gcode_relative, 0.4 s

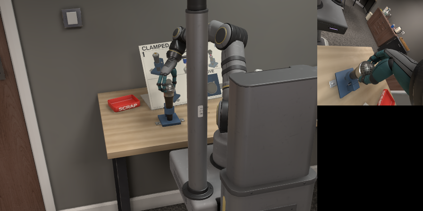R 457 117 158, 0 0 -100, -55 83 0, 44, tips 14 9 105, 19 65 105, 4 66 106. Base. Camera -868 413 706, 89 -17 -42, -21 -98 -5

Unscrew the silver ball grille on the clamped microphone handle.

G91 G1 X-0.3 Y0.7 Z0.1 A0.3 B0.0 C23.6 S28.4
